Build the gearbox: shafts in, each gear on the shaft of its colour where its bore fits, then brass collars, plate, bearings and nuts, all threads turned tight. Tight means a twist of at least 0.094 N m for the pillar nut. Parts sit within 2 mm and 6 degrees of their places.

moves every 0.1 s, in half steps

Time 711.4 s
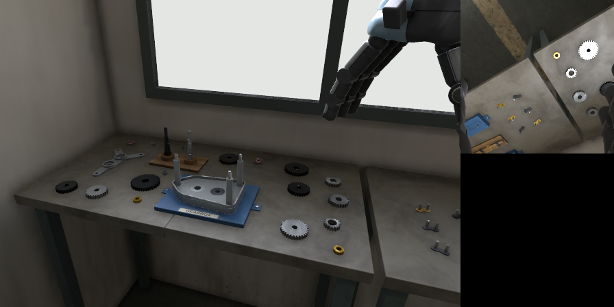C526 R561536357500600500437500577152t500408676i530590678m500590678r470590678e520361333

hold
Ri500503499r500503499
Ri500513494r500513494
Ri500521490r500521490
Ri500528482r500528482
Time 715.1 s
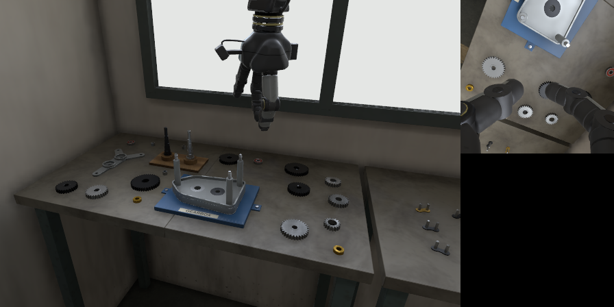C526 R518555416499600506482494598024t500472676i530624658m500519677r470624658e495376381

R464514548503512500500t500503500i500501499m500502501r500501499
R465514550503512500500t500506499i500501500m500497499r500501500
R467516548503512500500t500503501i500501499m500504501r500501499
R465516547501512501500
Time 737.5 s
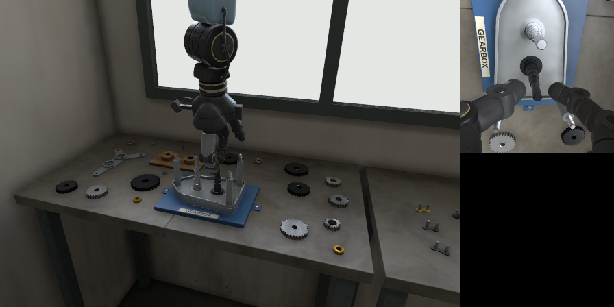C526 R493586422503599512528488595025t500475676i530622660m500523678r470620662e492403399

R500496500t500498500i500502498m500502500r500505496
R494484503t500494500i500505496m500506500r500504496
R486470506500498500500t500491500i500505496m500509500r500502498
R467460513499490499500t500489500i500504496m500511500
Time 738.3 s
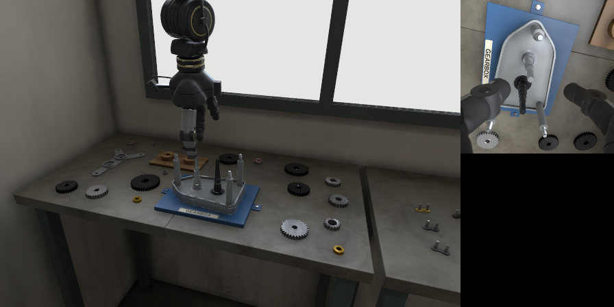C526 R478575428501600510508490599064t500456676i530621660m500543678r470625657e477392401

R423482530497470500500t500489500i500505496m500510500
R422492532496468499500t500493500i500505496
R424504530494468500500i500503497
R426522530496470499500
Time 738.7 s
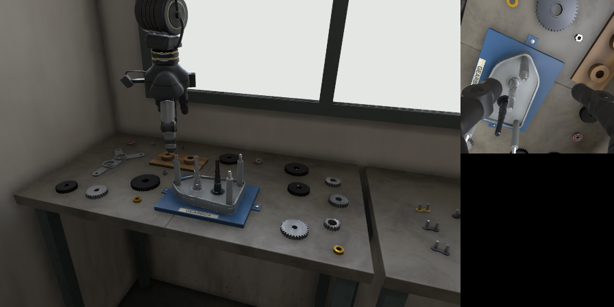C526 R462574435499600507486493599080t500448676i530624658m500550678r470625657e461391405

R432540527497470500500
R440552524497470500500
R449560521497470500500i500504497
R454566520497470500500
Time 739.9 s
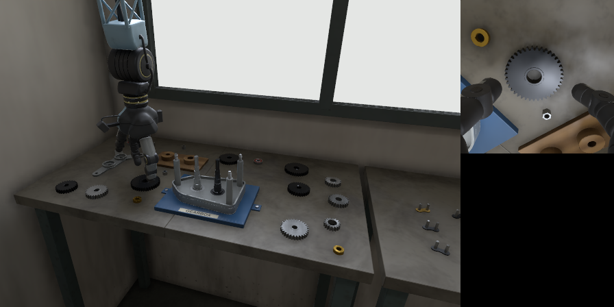C526 R440602443499600501444498583080t500447676i530625657m500551678r470625657e438420418

hold
R501516496
R500534494
R500544494
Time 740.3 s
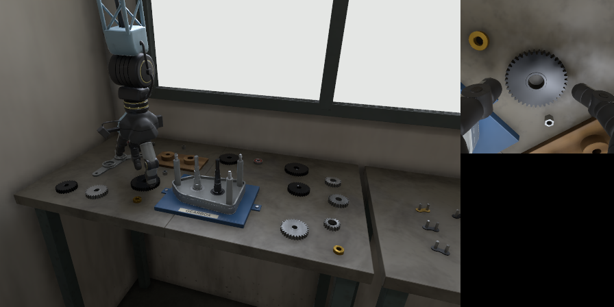C526 R440605442499600501444498583080t500447676i530625657m500551678r470625657e439423419

R500538497
R500534497
R500532497
R499524501
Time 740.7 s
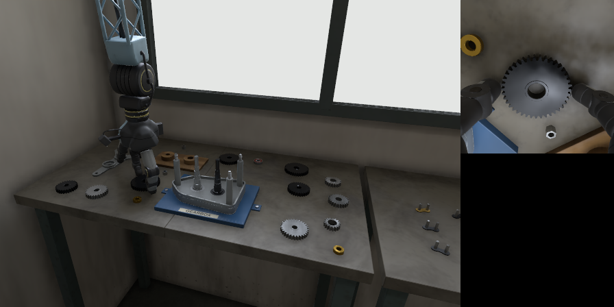C526 R440611442499600501444499583080t500447676i530625657m500550677r470625657e438428420

R500524500t500504500m500497501
Rt500506500m500495501
Rt500506500m500495501
hold
hold
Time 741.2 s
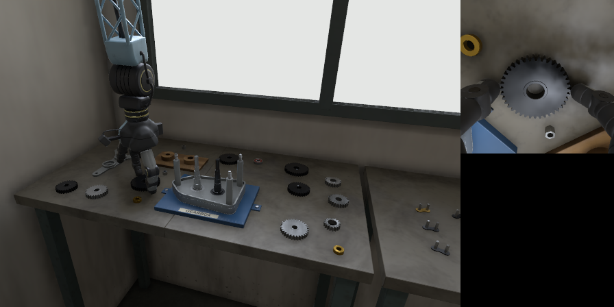C526 R440611443499600501444499583080t500445675i530625657m500549677r470625657e438428420

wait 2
Rt500506501
Rm500499501
Rt500502501
Rt500510500i500497503m500486500r500497503
Rt500519499i500493506m500473497r500493506
Rt500526497m500463493
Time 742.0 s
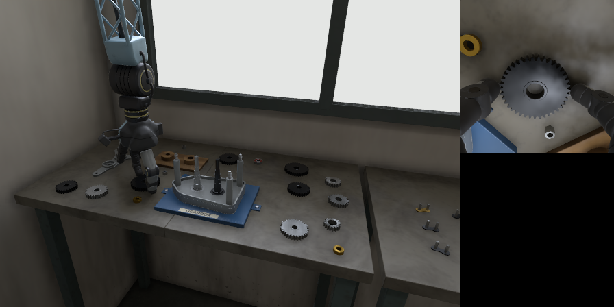C526 R440611443499600501444499583076t500446675i530623659m500545677r470623659e438428420

Rt500527497i500492506r500492506
R501516499t500528496i500492506m500469492r500492506
R501506499i500492506r500492506
R501496499t500528496i500492505r500492505
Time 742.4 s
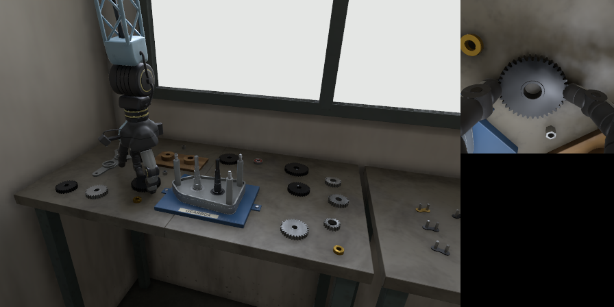C526 R440611442500600500444500583069t500448675i530614665m500540676r470614665e437428419

R501486499i500492505m500469492r500492505
R500482500i500492505m500467492r500492505
Rt500525496i500492505m500465491r500492505
Rt500524496i500492504m500465490r500492505
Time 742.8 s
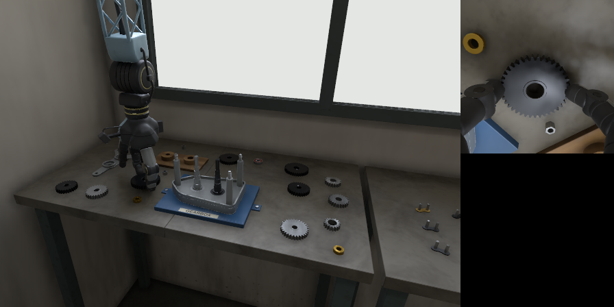C526 R440609442499600501444498583068t500451676i530604672m500543678r470604672e439426419

R500494500
hold
R501492499i500496501m500464490r500499500
R501484499
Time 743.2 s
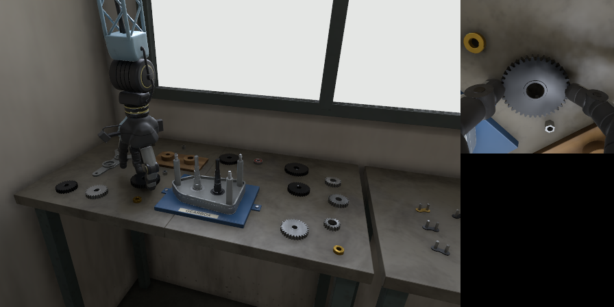C526 R440608442499600501444498583068t500451676i530597675m500543678r470598675e439425419

R501472499
R506460497500504500500r500498500
R510452495500508500500
R517434494500516500500r500497501
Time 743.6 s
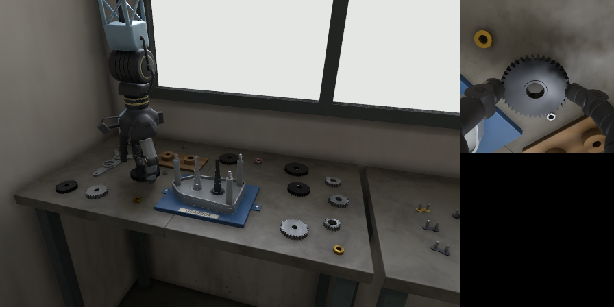C526 R441601442499600502446498584068t500451676i530594676m500543678r470596675e440418418

R524414492500522500500
R535402486500526500500
R544402481500530500500
R563418476499530499500
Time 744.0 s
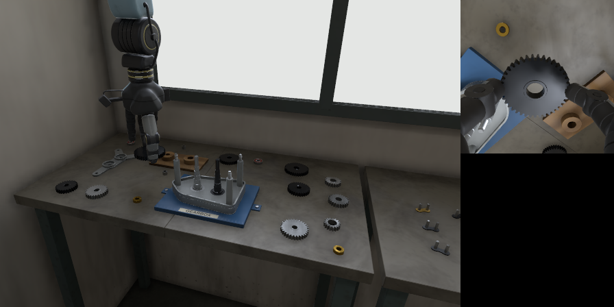C526 R448583439499600502461497592068t500451676i530594676m500543678r470595676e444401412

R577438473499530499500
R592468465497530500500
R597490462499530501500
R602502460500530500500
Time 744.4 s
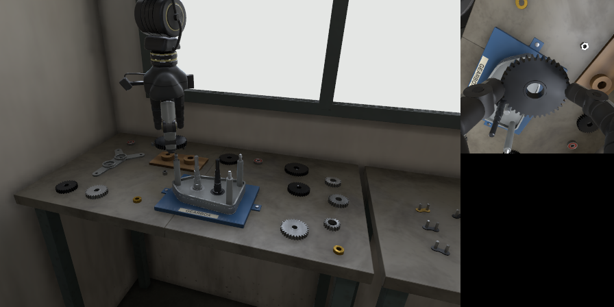C526 R463575434500600502479498598068t500451676i530595676m500542678r470595676e456393407

R602504463500528500500
R600504462500528500500
R596504463500528500500
R579504470499524499500
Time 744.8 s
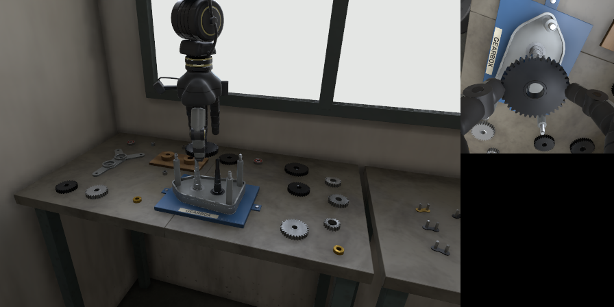C526 R486577426500600502502498600068t500451676i530595676m500542678r470595676e474394403

R556502478499516499500
R526500489500508500500
R510498495
R501498499
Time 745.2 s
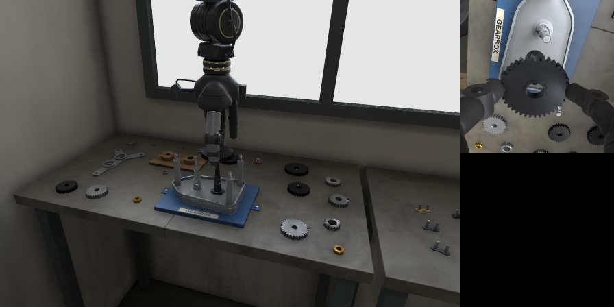C526 R493577423500600502510498599068t500451676i530595676m500542678r470595676e480395401

hold
hold
hold
R501522499501500499500
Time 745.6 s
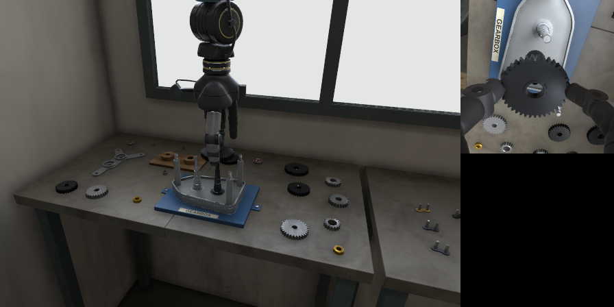C526 R493577423500600502510498599068t500451676i530595676m500542678r470595676e480395401

R499548499503500497500
R499572499
R501578501
R499572499
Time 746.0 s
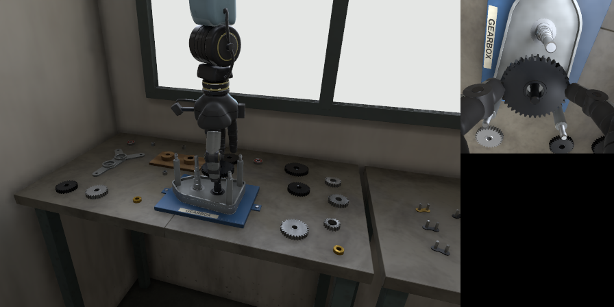C526 R493590423501600503510497599068t500451676i530595676m500542678r470595676e484407405

R500560500
R500544500
R501532499
R501516499
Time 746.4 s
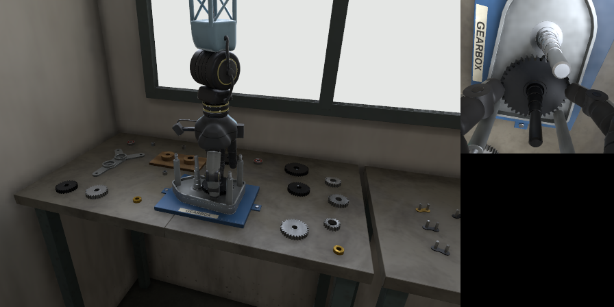C526 R493601423501600503510497599068t500451676i530595676m500542678r470595676e486417407

hold
hold
R500498497t500518497m500472493
R500492497t500506500m500490499
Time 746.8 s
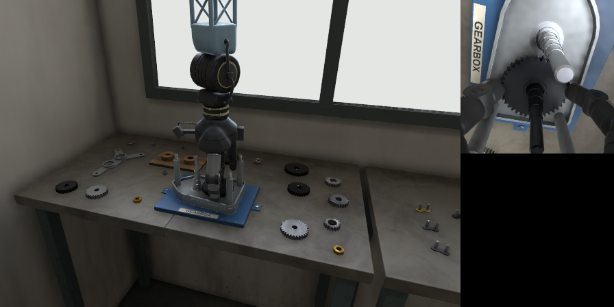C526 R493602423501600503510497599068t500451676i530595676m500542678r470595676e487418407

R500470497500498500500t500499500m500500501
R500442497500494500500m500501500
R500414500500480500500t500493500i500528483m500501500r500528483
R501398501500468500500t500495500i500524486m500497499r500524486
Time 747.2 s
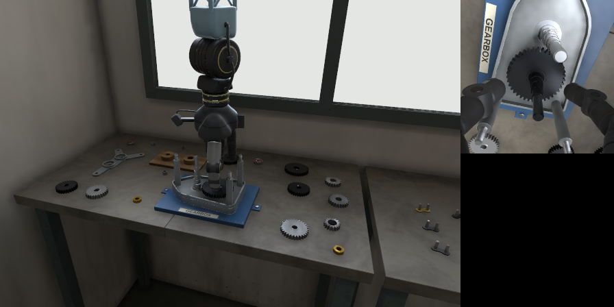C526 R493591422501600503504497600068t500450676i530599674m500542678r470599674e485408404

R513390509500462500500t500486500i500526483m500506500r500525483
R528402517499462501500t500492500r500510491
R555446537499460501500t500497500e505466480
R577496552497460500500t500504500m500504500e528518496
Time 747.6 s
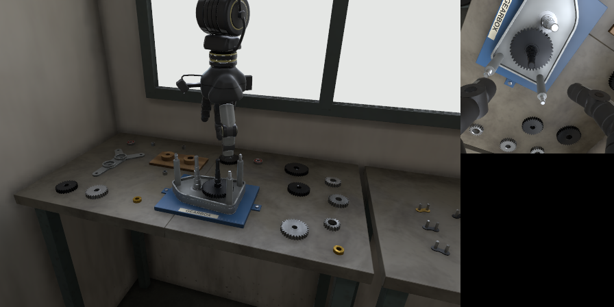C526 R499573426500600504477496597082t500441676i530625657m500546678r470620661e484392398

R588532561497460500500e544552505
R591542561499462501500t500504500e555568505
R588548558500462500500t500505500e557576503
R586548557500462500500t500505500e557578500
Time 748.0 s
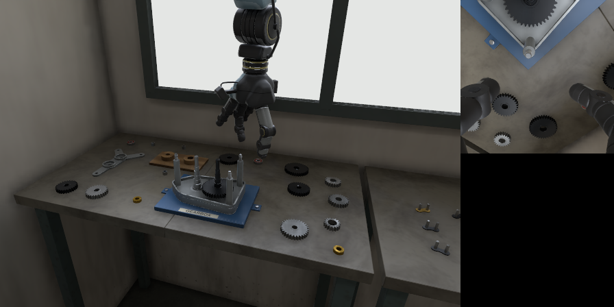C526 R517580438499600502451498587079t500445676i530625657m500548678r470619662e494404399

R586550557501460499500t500501500m500499500e554580498
R586550557503460500500t500509499i500498502m500486498r500503497e554584495
R585550556501462499500t500501500i500499500m500501500r500505495e552588491
R585550559501462499500t500502500m500503500r500503497e548594489
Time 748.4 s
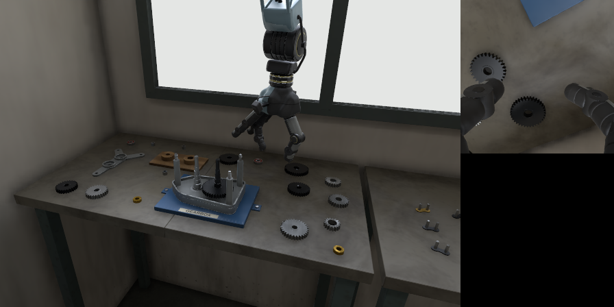C526 R532589448498600501431498572068t500450676i530624657m500542677r470619662e505422398

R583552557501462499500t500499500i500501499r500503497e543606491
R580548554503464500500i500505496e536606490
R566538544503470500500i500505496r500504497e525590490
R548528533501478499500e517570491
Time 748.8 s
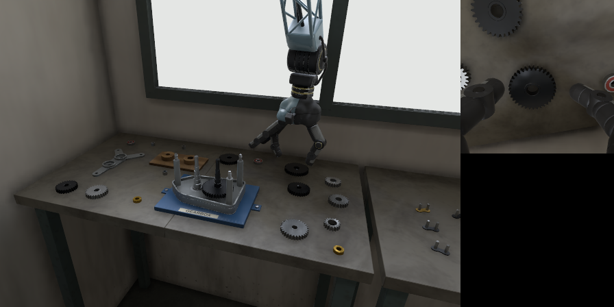C526 R550600460498600500413498550074t500450676i530624658m500548678r470616664e512443396

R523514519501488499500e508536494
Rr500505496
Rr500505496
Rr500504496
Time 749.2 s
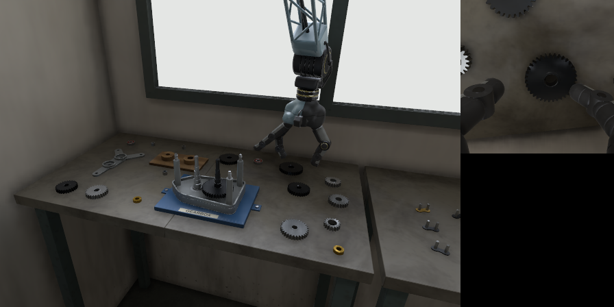C526 R553602463498600501411498545074t500450676i530623658m500548678r470622659e513448395

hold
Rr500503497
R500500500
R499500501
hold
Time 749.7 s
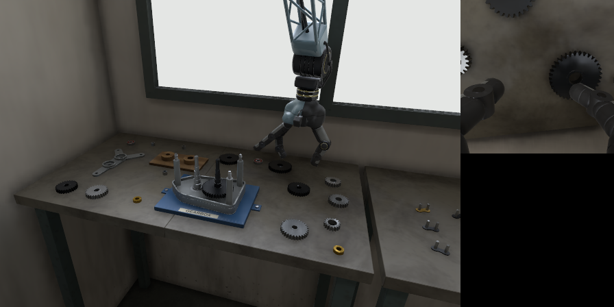C526 R553602463498600501411498545074t500450676i530623658m500548678r470622659e513448395

hold
hold
R486502506500474500500
R472504513500448500500
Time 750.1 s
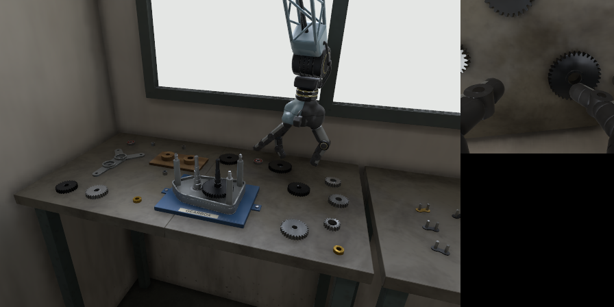C526 R552602463498600501408498540074t500450676i530623658m500548678r470623659e513448395

R464508516500434500500
R467508516500432500500
R468512514500434500500
R471514514500440500500
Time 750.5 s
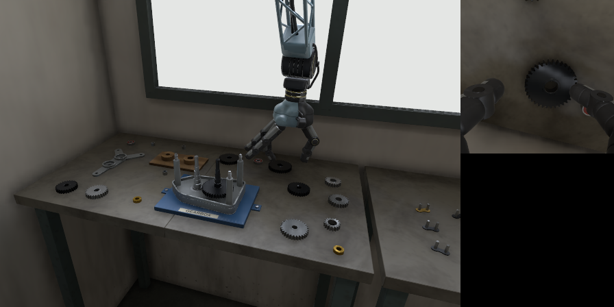C526 R545604467498600500400498494074t500450676i530623658m500548678r470623659e513450395

R474520511500462500500
R479522511
R487526505
R494528503
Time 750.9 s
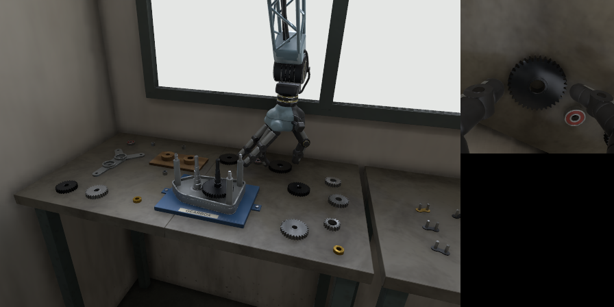C526 R541608469499600499403498477074t500450676i530623658m500548678r470623659e511454396

R497530500
R500528500t500502500m500498500r500502498
R497526497t500504500m500495500
Rt500505501
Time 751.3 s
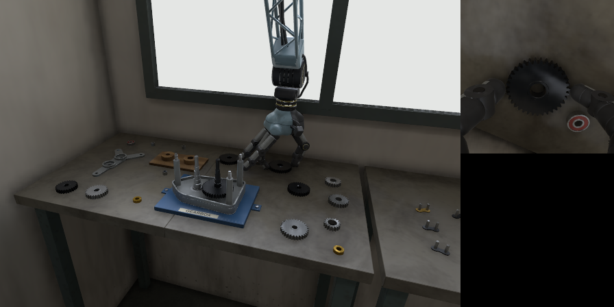C526 R541611469500600500403500478074t500451675i530623658m500548677r470622659e510457396

Rm500495501
hold
Rt500505501
Rt500505500m500499501
hold
Rt500505500m500499501
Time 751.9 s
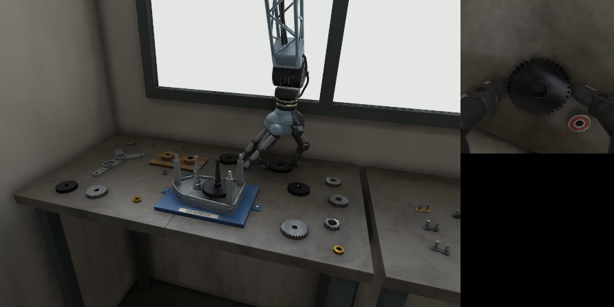C526 R541610469500600500403500478073t500453675i530623658m500550677r470622660e511457396

Rm500499501
Rm500499501
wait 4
Rt500503500i500501499m500494500
Rt500512499i500498501m500481499r500500499
Rt500520497i500494505m500469495r500496503
R494522497t500524495i500492507m500465493r500493506
R493514496t500525495i500493505m500469493r500493505
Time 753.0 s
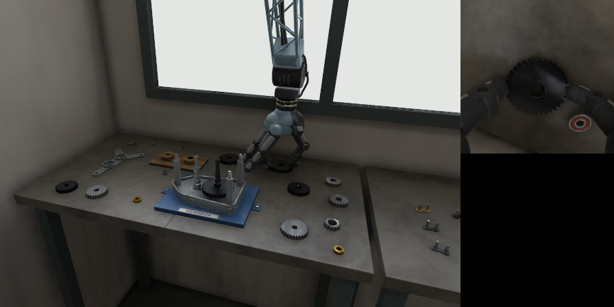C526 R541611469500600500403500478063t500455675i530616665m500542677r470615665e510457397

R493502496t500525495i500494504m500469493r500495503
R494492497t500525495i500495503r500496503
R497484497i500493505r500493504
R501482499i500492505m500467491r500493504
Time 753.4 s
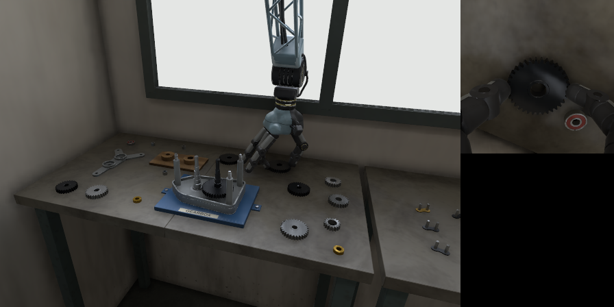C526 R540610469499600499403499477062t500458675i530609669m500543678r470609669e511455396

R501488499r500496502
Ri500499500r500495502
Ri500499500r500495503
R500498500i500498501r500494503
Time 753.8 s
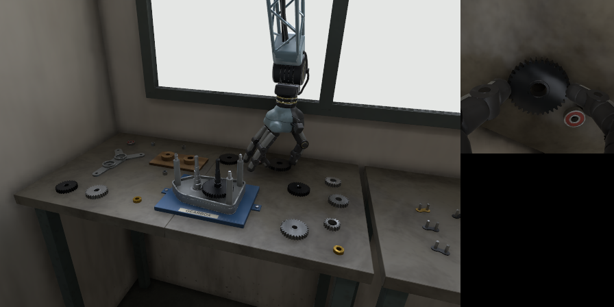C526 R541608469499600499403499477062t500458675i530603673m500543678r470603673e511454396

R499490499i500496502r500494503
R496478496i500495502r500497501
R490464488500508500500r500497501
R481458477500520500500i500497501r500498501
